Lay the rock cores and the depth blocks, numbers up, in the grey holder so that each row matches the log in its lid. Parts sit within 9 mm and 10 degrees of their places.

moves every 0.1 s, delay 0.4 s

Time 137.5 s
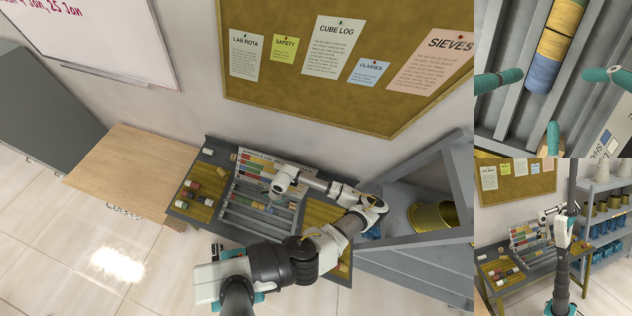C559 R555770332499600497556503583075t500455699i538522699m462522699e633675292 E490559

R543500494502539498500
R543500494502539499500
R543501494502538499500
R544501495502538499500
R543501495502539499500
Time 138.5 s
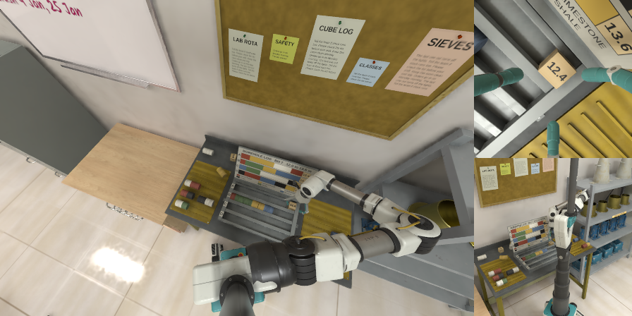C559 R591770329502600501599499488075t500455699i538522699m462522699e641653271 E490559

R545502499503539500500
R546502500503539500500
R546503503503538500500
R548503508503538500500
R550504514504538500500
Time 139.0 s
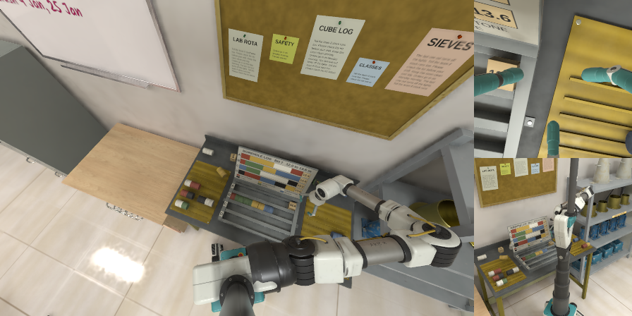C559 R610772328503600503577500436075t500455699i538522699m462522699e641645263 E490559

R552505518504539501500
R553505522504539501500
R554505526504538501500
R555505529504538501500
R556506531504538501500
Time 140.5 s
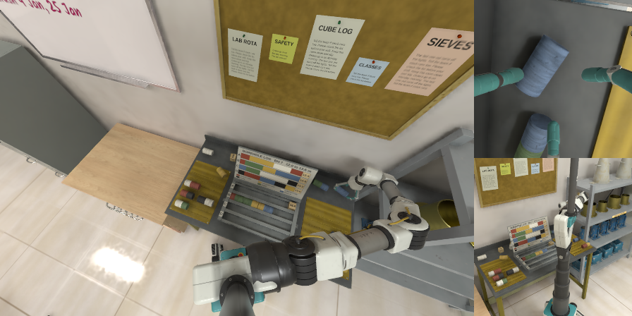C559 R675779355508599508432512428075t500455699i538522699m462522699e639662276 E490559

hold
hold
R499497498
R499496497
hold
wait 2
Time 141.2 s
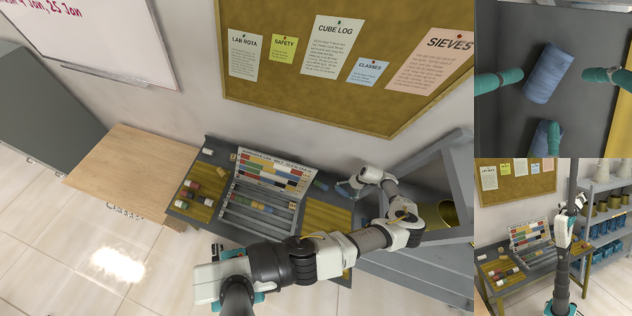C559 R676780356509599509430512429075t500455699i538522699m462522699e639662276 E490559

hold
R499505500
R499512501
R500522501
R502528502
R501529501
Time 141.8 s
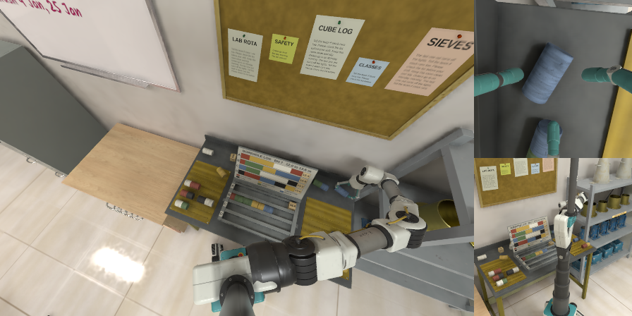C559 R676779355509599509431513429075t500455699i538522699m462522699e639661276 E490559

R501525501
R501518500
R500512500
hold
R498502499
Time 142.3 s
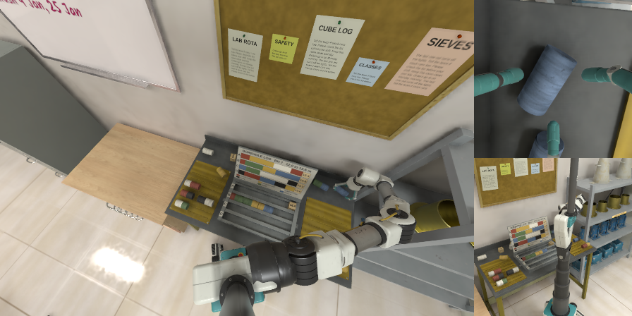C559 R677789356508599509430512429075t500455699i538522699m462522699e637668280 E490559

hold
hold
hold
Rt500503500i498499500m502498500
Rt500508500i493496500m507496500
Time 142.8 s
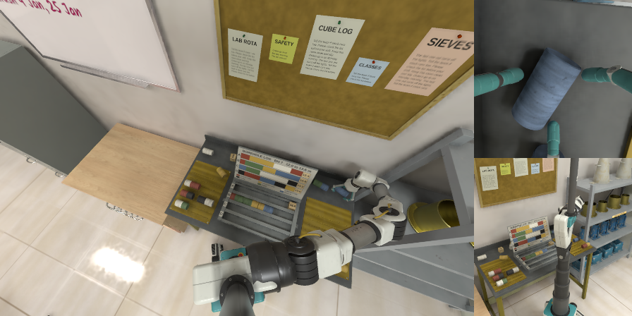C559 R677795357509599509431512429075t500455699i538522699m462522699e636672283 E490559

Rt500512500i490494500m510494500
Rt500512500i490494500m510494500
Rt500501500i499499500m501499500
Rt500506498i492494498m507495498
Rt500514496i484489495m516490495
Rt500518496i480487494m520487494
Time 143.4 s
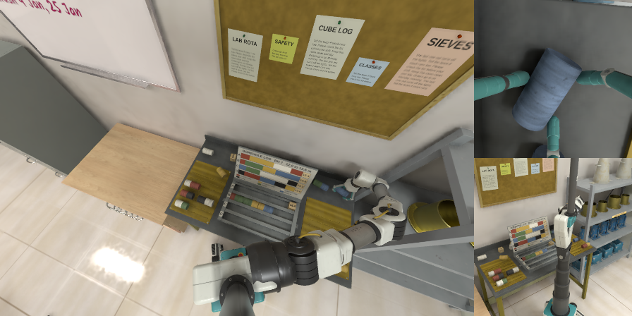C559 R678795357509599509431512429058t500464700i530518700m470518699e636672283 E490559

R498496498t500517496
R498490498t500521496i484487495m515487496
R497482497
R496468496i489487496
R493456495500499500500
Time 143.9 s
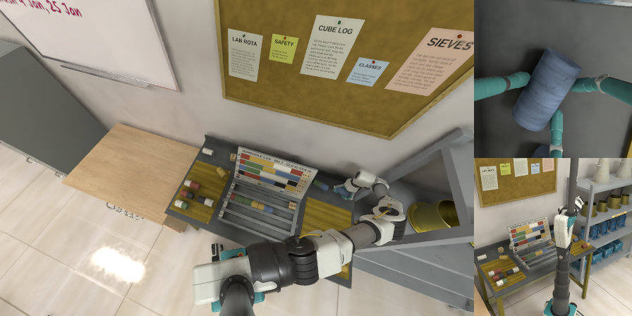C559 R677795357509599509431512429045t500465699i520516697m480516697e636672283 E490559

R489451493500495500500
R482452490499489500500
R472459486497479500500
R464464484497470499500i489487495m510487495
R459470482496465499500e504479479
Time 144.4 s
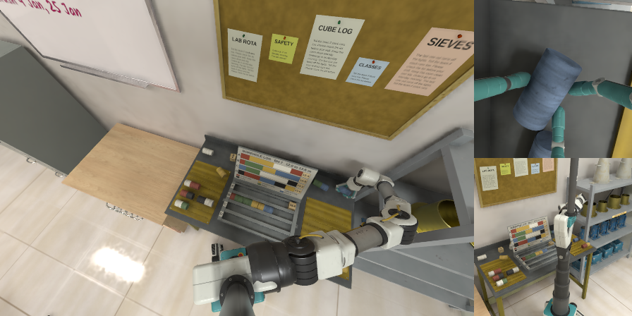C559 R676784356509599509431513429041t500465699i516516697m484517697e638666279 E490559

R457474482496463498500e503484480
R457478482496462499500e502488482
R457480482496462499500e501488484
R457482482496462499500e500487488
R456482482496462499500
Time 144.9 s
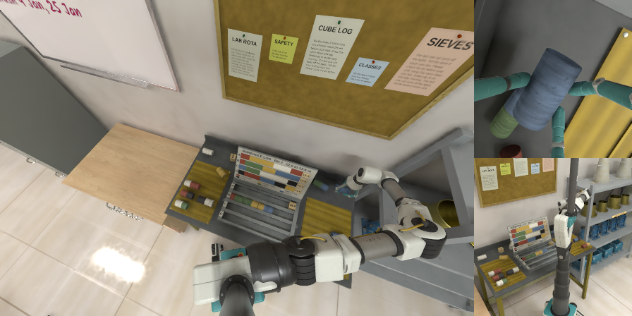C559 R663769350507599508462510408040t500465699i516516697m484517697e640652268 E490559

R456484482496462499500
R457486482496462500500
R457487482496462500500
R457488482497462500500
R457489482497462500500
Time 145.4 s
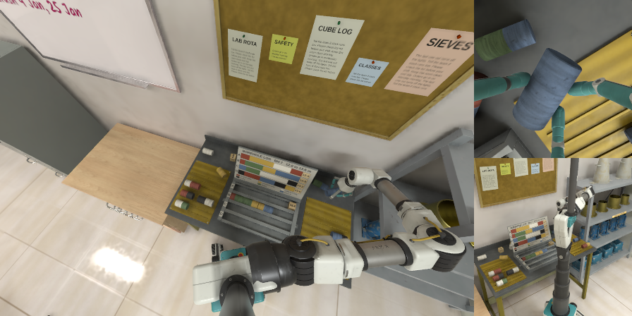C559 R645762343506600506518505402040t500465699i515516697m484516697e641645261 E490559

R457490483497462500500
R457492483497462500500i490487496m509487496
R458493483497462500500e500502498
R458494484497462500500
R458495485497462501500
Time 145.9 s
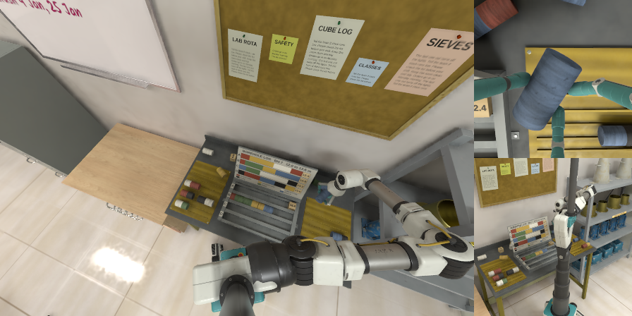C559 R627758336504600504569500427040t500465699i515516697m484516697e641641257 E490559

R458497485497462501500
R458499486498462501500
R459503488498462501500
R459506490498462501500
R461510493498462502500
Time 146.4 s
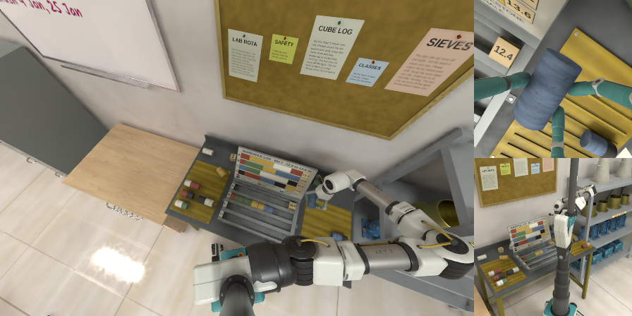C559 R610756329503600501597497477040t500465699i515516697m484516697e641641256 E490559

R461513495498462502500
R462515496498462502500
R462517497498462501500
R463518498499462501500
R464519499499463502500
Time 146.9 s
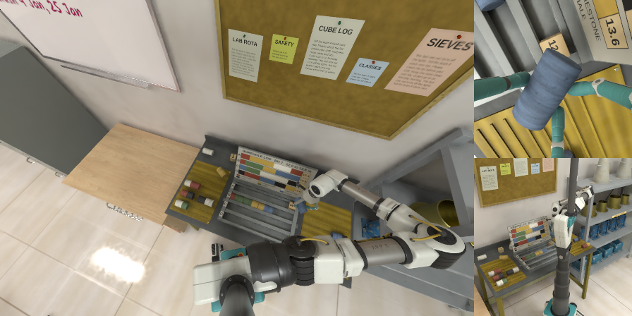C559 R591760325501600499592499539040t500465699i515516697m484516697e641647264 E490559

R466519500499465502500
R469518500499468502500
R476514499499475501500
R483509499500483501500
R490504499500490500500
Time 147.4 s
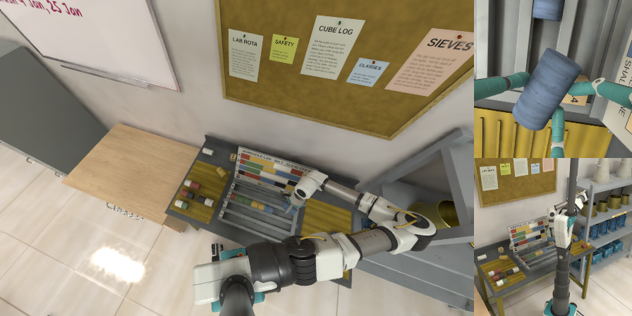C559 R576768324500600498557502582040t500465699i515516697m484516697e640659276 E490559

hold
R498499499500499500500
hold
hold
hold
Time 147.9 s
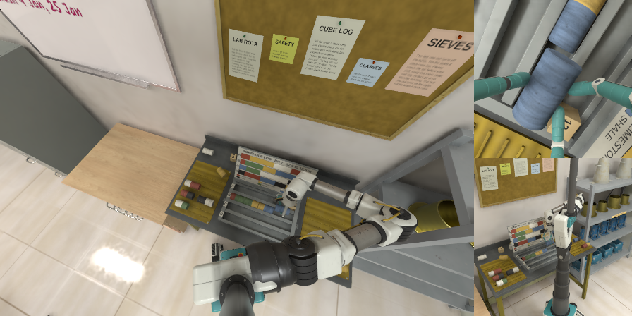C559 R569773324499600497534503594040t500465699i515516697m484516697e638666282 E490559

hold
R499503498
R500509496501500501500
R499518496
R499523497
R498525497
R498524498
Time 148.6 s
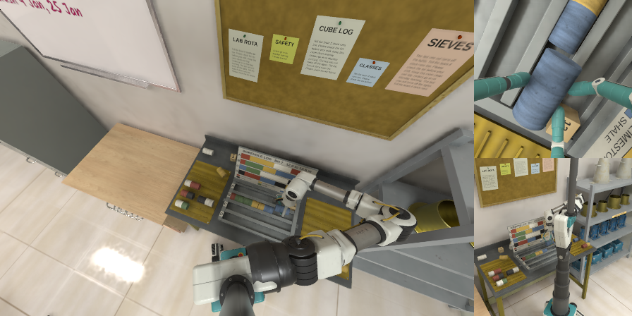C559 R569774324499600497535503594040t500465699i515516697m484516697e638666282 E490559

R498520498
R497516498
R496510499
R495506500
hold
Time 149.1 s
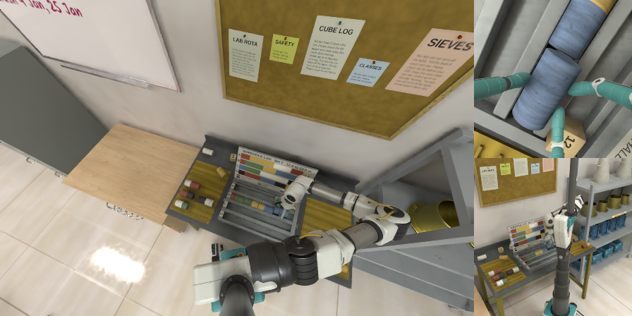C559 R569784323498600497535503594040t500465699i515516697m484516697e637670283 E490559

hold
R499498499
hold
hold
R499499498t500518496i493490497m507490497
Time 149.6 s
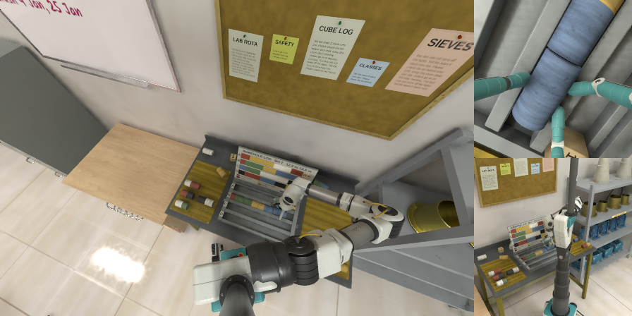C559 R568789324498600498535503594040t500465699i515516697m484516697e636674285 E490559

Rt500507498i504497500m496497500
R498498497t500495500i517504502m483504502
Rt500491500i521507502m479506502
Rt500490501i522505502m478506502
R499498498t500495501i510503501m485504501
R499493499t500499500i502500500
R500485499m495501500
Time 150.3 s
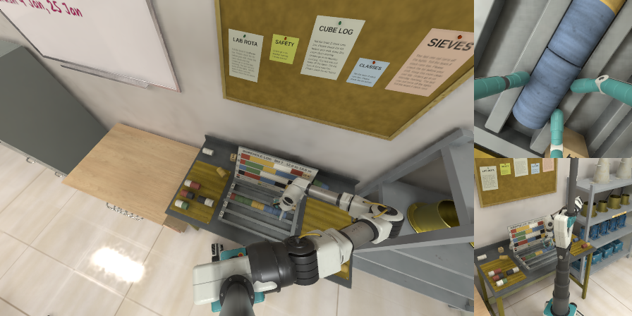C559 R568789323498600498535503594054t500463699i526519699m475518698e636674285 E490559

R500472500m502500500
R500462500m505499500
R503458501m506499500
R509460501m504499500
R524466503
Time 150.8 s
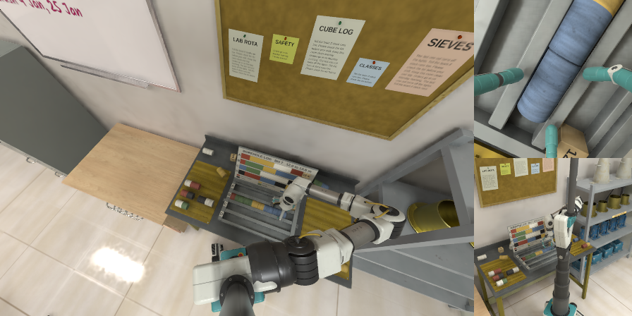C559 R568786323498600498535503594080t500455699i539523700m455524700e636673284 E490559

R540473505500500499500
R553480507501500499500
R560486508e507463465
R563489508e504468467
R564491507502500499500e502473469
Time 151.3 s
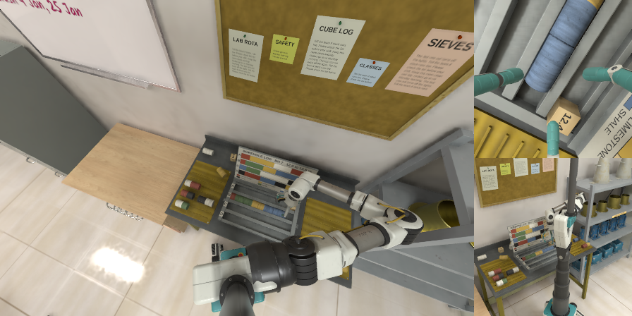C559 R574770324498600498535503594076t500455699i539522700m462522700e639663279 E490559

R564492505
R564493505503500500500
R564496508503501500500
R562500514504502500500
R556504525504503499500
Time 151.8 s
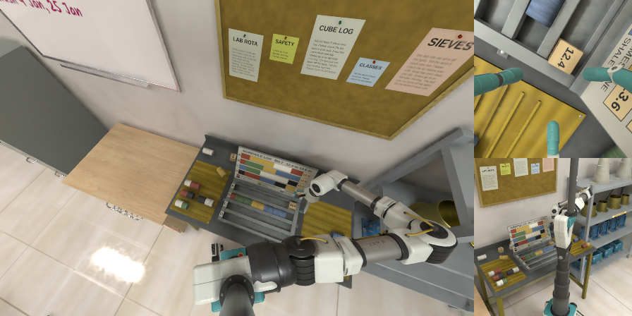C559 R600765328499600499534501594076t500455699i539522700m462522700e641648265 E490559

R549509535504504498500
R539514545504505497500
R532517551504507497500
R528519553503508497500
R525520554503508497500
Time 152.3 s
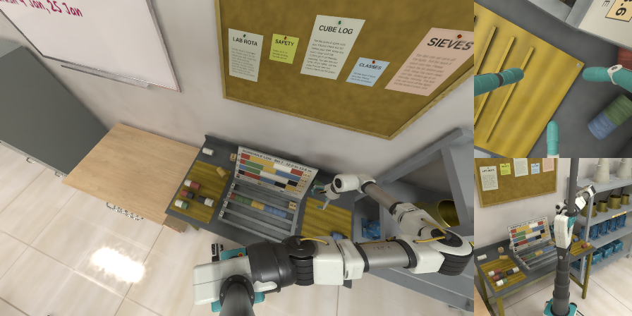C559 R626765336499600504537497593076t500455699i539522700m462522700e641642259 E490559

R522520550503508497500
R518518545503508497500
R513514534503506497500
R509509523502504498500
R504504512
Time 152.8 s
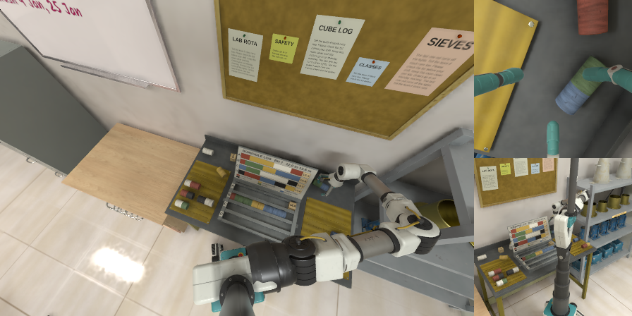C559 R640773358503600508546492588076t500455699i539522700m462522700e640655272 E490559

R501500504501501499500
hold
R499498499
hold
hold
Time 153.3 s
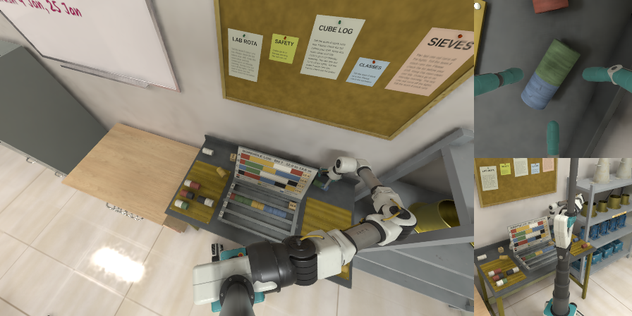C559 R646779370506599510552489585076t500455699i539522700m462522700e637666282 E490559

hold
R499505499501501500500
R500512500501502500500
R501522501
R501528503500502500500
R501529502
R500525502
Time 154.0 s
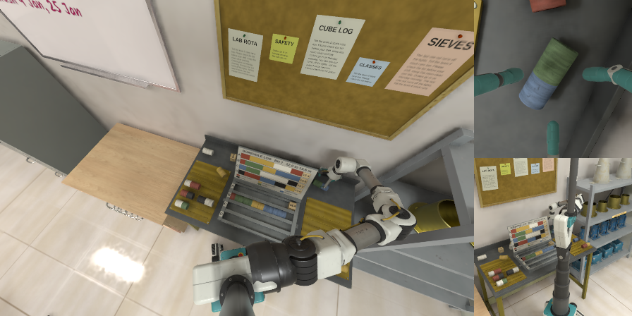C559 R646780371506599511553488584076t500455699i539522700m462522700e637666282 E490559

R500518501
R500512500
R500506500
hold
hold
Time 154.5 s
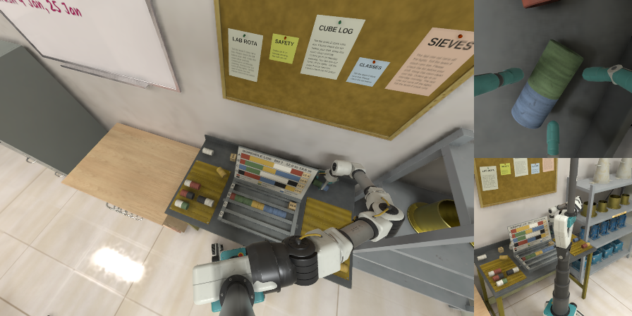C559 R647792372506599510554488583076t500455699i539522700m462522700e634673287 E490559

hold
Rt500503500i498499500m502498500
Rt500508500i493496500m507496500
Rt500512500i490494500m511494500
Rt500512500i490494500m511494500
Rt500501500i499499500m501499500
Rt500506498i492495497m507494497
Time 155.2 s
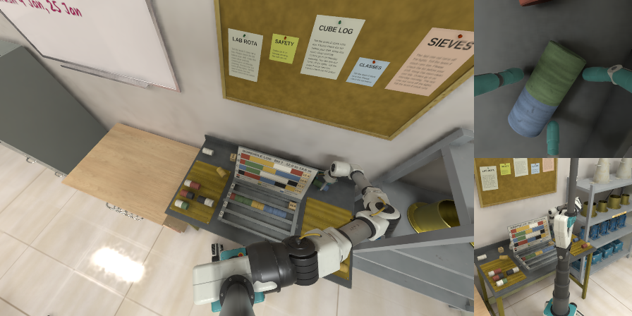C559 R647794372506599510554488583075t500456699i538522700m462522700e634675288 E490559

Rt500513496i484489495m516489494
Rt500518496i480487494m521487494
R498496498t500517496m517488495
R498491498t500521495i485487495m515487495
R498482497
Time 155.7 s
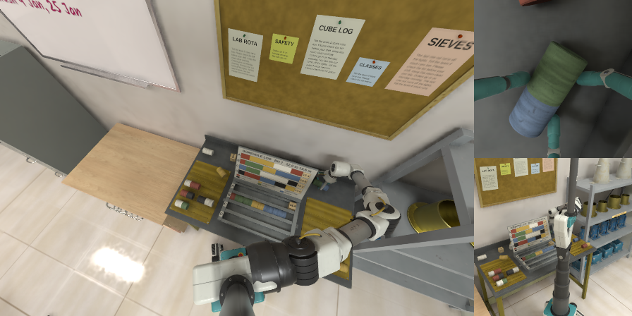C559 R647794372506599510554488583054t500464699i528518699m473517699e634675288 E490559

R497468496t500521496i488488496
R495458494
R494454490500502500500
R491458483500506501500
R487466469500513503500
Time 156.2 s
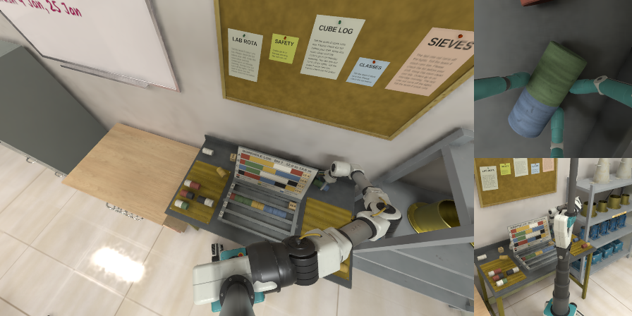C559 R647791371506599510554488583042t500465699i518516697m483516697e635672286 E490559

R481475455500520505500
R476483444500527506500
R472488439500530506500e506465467
R467491440499533506500e504471468
R462492443499535505500e501474474
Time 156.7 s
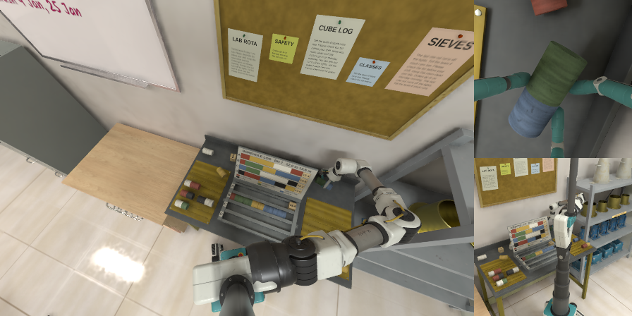C559 R644776366506599511560488579042t500465699i517517697m483517697e638662278 E490559

R456493446498537504500e500478478
R453493449498537502500
R448493455498538502500
R445493460498538502500
R440494467498538502500
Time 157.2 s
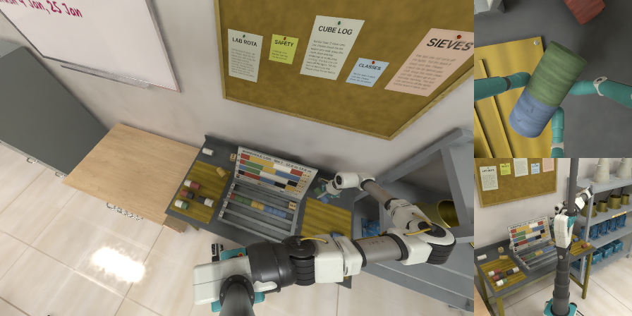C559 R632772343503600509589493546042t500465699i517517697m483517697e641647264 E490559

R438495473498538502500
R434496480498537502500
R433496485498536501500
R432496490498535501500
R432496493498534501500
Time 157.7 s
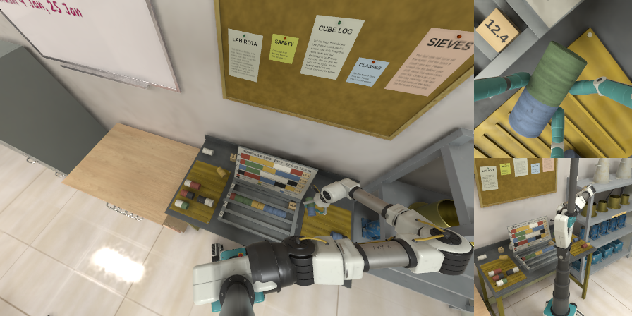C559 R611770324504600505600496492042t500465699i517517697m483517697e641641259 E490559

R431497497499533502500
R431498500500532501500
R431499502500531501500
R431500503500531501500e476549550
R431500504501530501500
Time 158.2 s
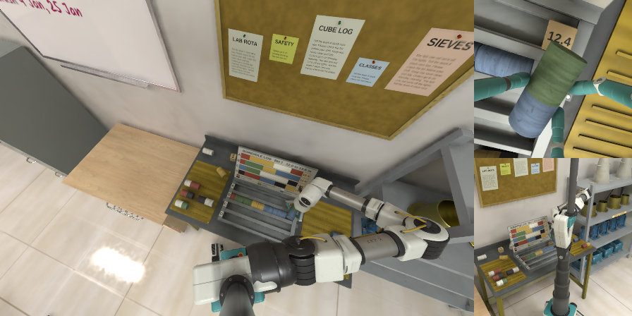C559 R583769317503600500582497443042t500465699i517517697m483517697e641653270 E490559

R431500505501530500500
R431501506501529500500
R431501507501529500500
R432502508502528500500
R432502508502528501500
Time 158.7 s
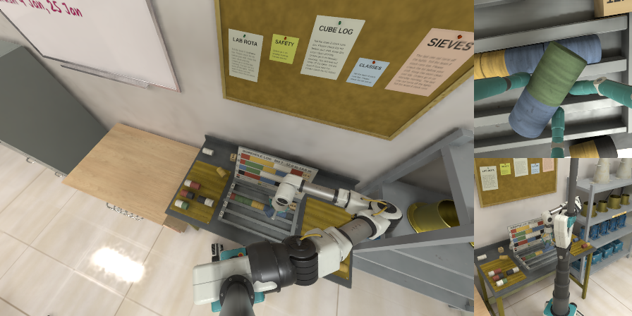C559 R553770318502600499548498412042t500465699i517517697m483517697e633675291 E490559

R432502509503528501500e443537534
R433502509503527501500e441533530
R437501508502525501500e443528525
R444501507502523501500
R457500505502518501500
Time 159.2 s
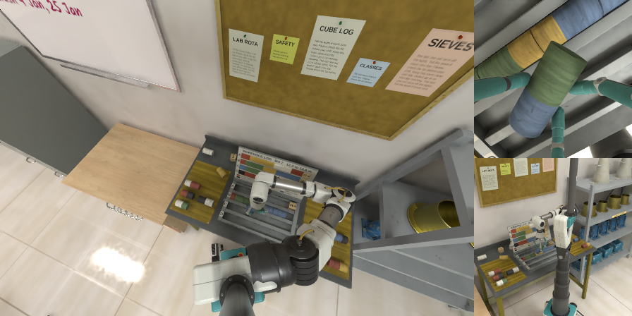C559 R522772322501600500503500400042t500465699i517517697m483517697e606701315 E490559

R470500504502512500500
R483499502501507500500
R492499500
hold
hold
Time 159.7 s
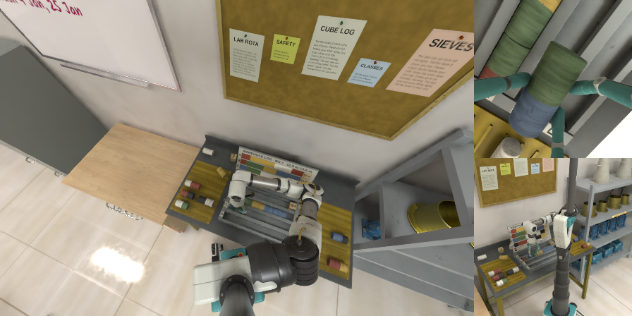C559 R499773326501600502469502405042t500465699i517517697m483517697e585711323 E490559

hold
hold
hold
hold
R500499499
hold
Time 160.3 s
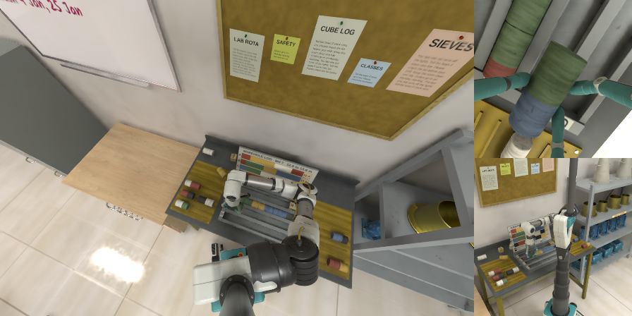C559 R496773327501600502465503406042t500465699i517517697m483517697e583711324 E490559

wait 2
R501503498
R503508498501500501500
R504517498
R502522499
R501525500501500501500
R499523500
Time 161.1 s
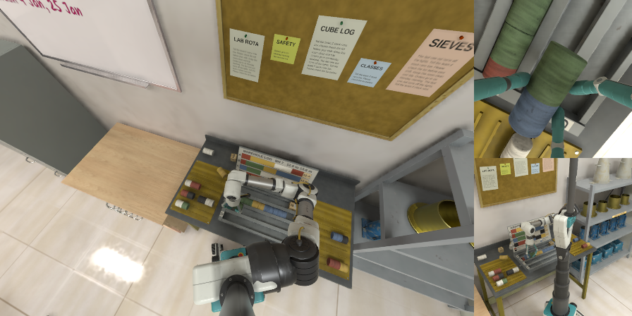C559 R496774327501600503465503406042t500465699i517517697m483517697e584712323 E490559

R500519500
R499515499
R498511499
R497507500
R497503500
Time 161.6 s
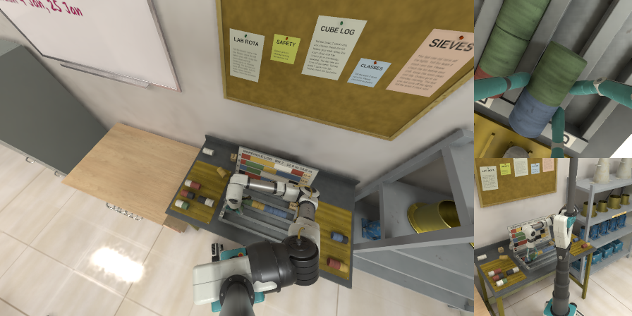C559 R497784327499600503465503406042t500465699i517517697m483517697e586715319 E490559

hold
hold
hold
R500499499t500520495m511488496
R500499500t500513497i497492498m504492498
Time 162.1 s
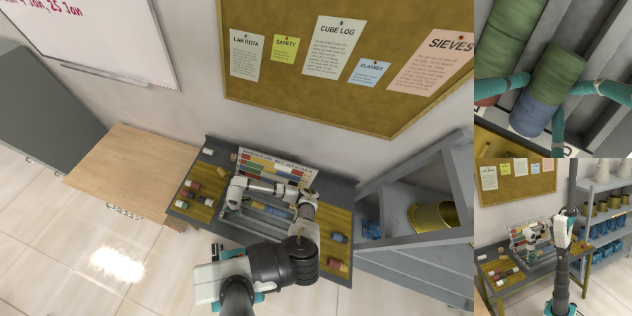C559 R497789327499600503465503406042t500465699i517517697m483517697e586716318 E490559

Rt500500499i510500501m490500501
Rt500492500i520505502m480506502
R500498500t500491501i521506503m479506503
R500498500t500492501i519506502m485505501
R500494499t500497500i514505501m495501500
R500486498i510503501m500499500
R499471498t500501500i502501501m501499500
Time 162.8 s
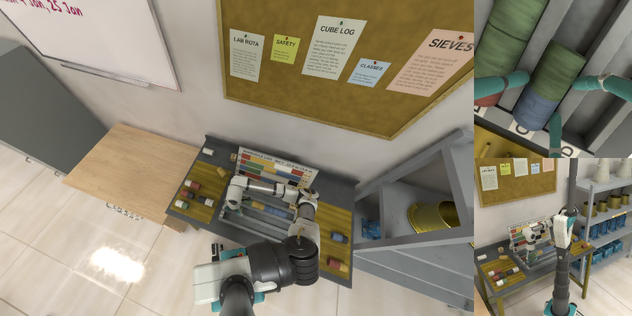C559 R497789328499600504465503406067t500458699i532520698m466521699e586716319 E490559

R499460497i495498500
R495457498i494498500
R488461500500499500500i495498500
R473471505499499501500
R458481510500498502500
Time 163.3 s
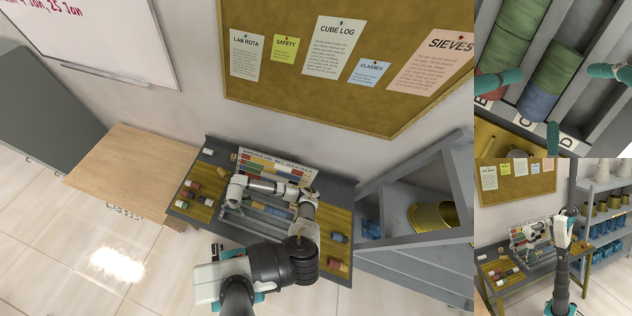C559 R497783328499600504465503406080t500456699i544524700m461522700e586715320 E490559

R446490513500498503500
R439496516500497503500
R436500516500497504500
R435502517501498504500
R435503516501498504500
